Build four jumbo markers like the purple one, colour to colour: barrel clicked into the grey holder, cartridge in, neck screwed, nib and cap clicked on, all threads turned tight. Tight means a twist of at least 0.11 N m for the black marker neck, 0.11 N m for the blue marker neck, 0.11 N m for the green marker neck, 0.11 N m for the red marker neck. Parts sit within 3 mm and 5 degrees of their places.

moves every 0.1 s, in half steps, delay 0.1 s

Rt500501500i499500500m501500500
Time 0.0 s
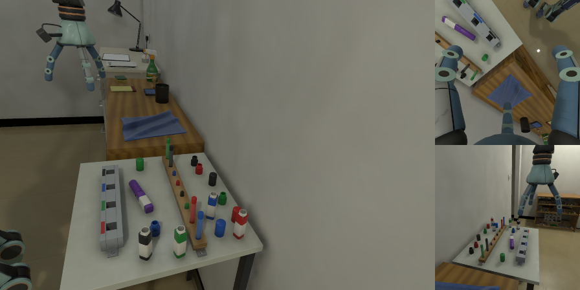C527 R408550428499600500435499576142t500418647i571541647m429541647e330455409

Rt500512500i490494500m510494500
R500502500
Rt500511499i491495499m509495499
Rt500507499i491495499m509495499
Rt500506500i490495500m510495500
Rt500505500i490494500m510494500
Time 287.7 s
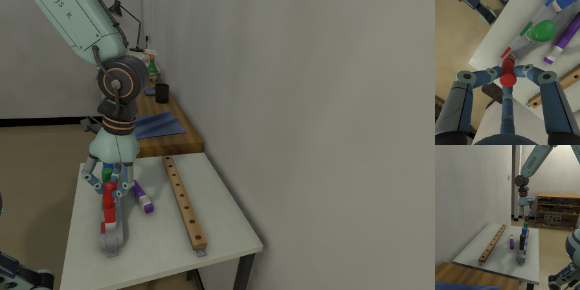C527 R449591363480598499584518552019t500483646i516509646m485509646e403466363

R494502500499500507500
R494504500501500501500
R494506500501500493500
R492506500500500480500
R489506500501500473500
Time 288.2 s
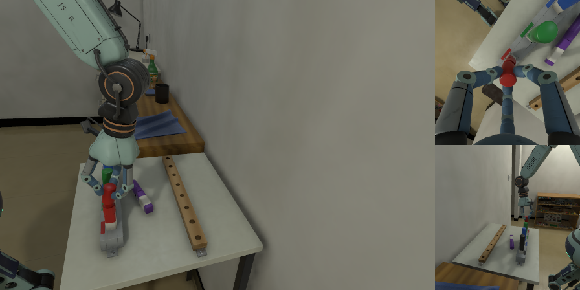C527 R449593363481598499584516552019t500483646i516509645m485509646e404466363

R492502500502500480500
hold
hold
R497504500500500492500t500527483i467480473m534480472
R494510500500500486500t500529481i465479470m536479468
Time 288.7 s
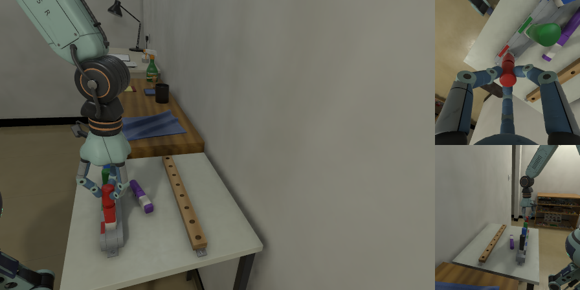C527 R448593363494600500585505552019t500483646i516509645m485509646e398463363

R497514500500500489500i464479470
R500520500
R500524500i464479469
R500528500
R500528500t500530481i464479470
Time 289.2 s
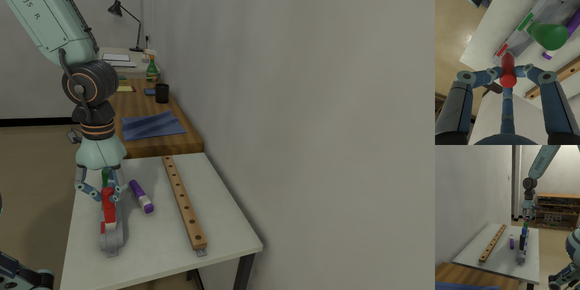C527 R447596362501600500585499552019t500484645i516509645m485509645e397462363

R500524500
R500510500
R500498500
R500498500
R500498500
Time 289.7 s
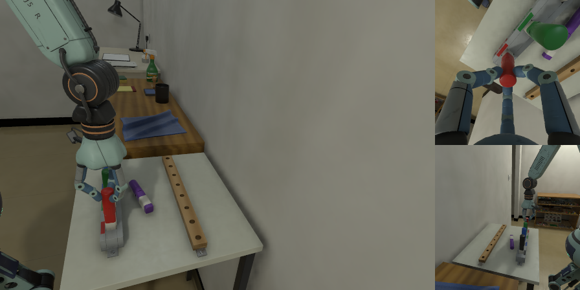C527 R447596362501600500585500552019t500483645i516509645m485509645e396462363

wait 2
R500500500t500516492i480488488m521488488
Rt500501500i499500500m501500500
R500498500t500498500i502501500m498501500
R500494500t500496500i503502500m497502500
R500482500t500489500i509505500m491505500
R500464500t500475500i521512500m478512500
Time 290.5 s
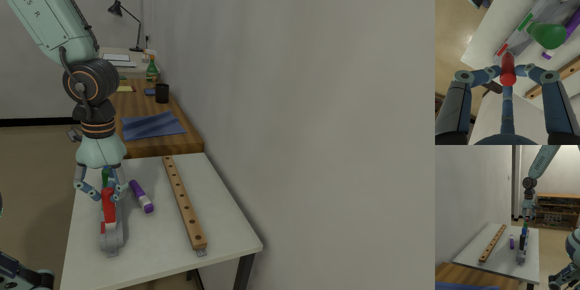C527 R447595362500600500585500552026t500479646i519511646m482511646e396462363

R499434501t500479501i518510501m482510501
R499410501t500487500i512507500m488507500
R499400499t500497500i504502500
R499404499
R500426500
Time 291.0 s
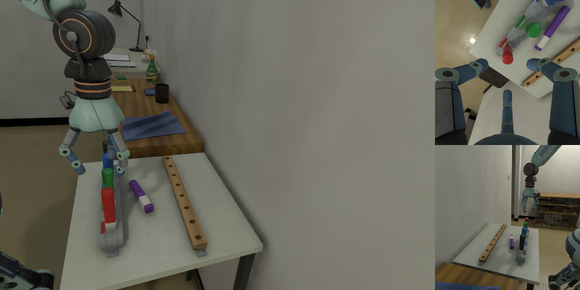C527 R447573363501600500585499552069t500457646i537521646m463521646e382456363

R500454500
R501480499
hold
hold
hold
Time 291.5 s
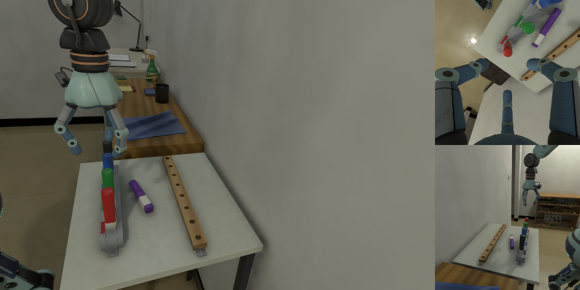C527 R447564363501600500585500552070t500457646i537521646m463521646e374454362

hold
hold
hold
hold
hold
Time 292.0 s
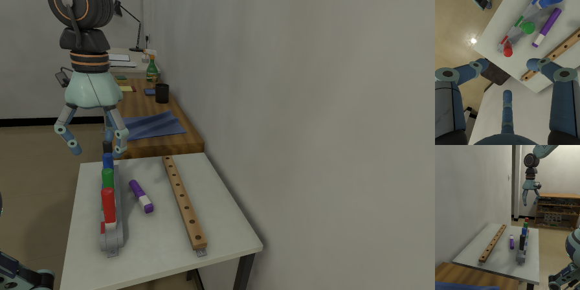C527 R447565363500600500585500552070t500457646i537521646m463521646e374454362

done
